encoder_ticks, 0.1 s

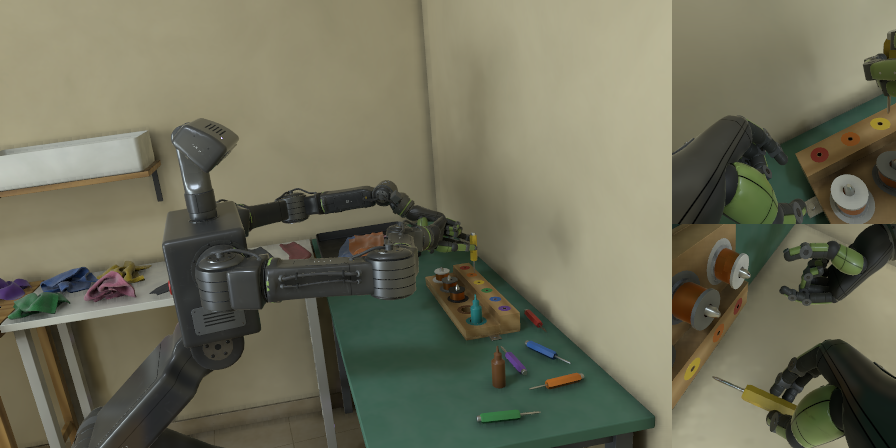R joints 88 21 -96 91 8 -49 10, 665 6 156, 92 -27 -29, 29 96 3, 13, tips 15 32 124, 23 59 126, 6 60 125, -10 43 56, -22 42 51. L joints 78 43 -72 78 -102 46 -152, 654 176 103, 10 -37 -93, -97 19 -18, 25, tips 15 -19 124, 15 -75 125, 6 -43 74, -10 -40 66, -21 -39 60. Torso joints 277. Base. Camera 55 -1254 663, 20 94 -29, 96 -24 -12
3049,2283,952,3087,2141,1494,2167,13,15,32,124,23,59,126,6,60,125,-10,43,56,-22,42,51,2934,2539,1223,2939,884,2574,315,25,15,-19,124,15,-75,125,6,-43,74,-10,-40,66,-21,-39,60,277,0,0,2048

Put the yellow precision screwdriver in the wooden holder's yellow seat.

3036,2267,953,3061,2118,1504,2172,0,17,47,119,22,50,122,6,55,123,-10,43,55,-22,42,51,2934,2538,1226,2936,890,2574,312,25,15,-19,124,16,-75,125,6,-43,74,-10,-40,66,-21,-39,60,277,0,0,2048
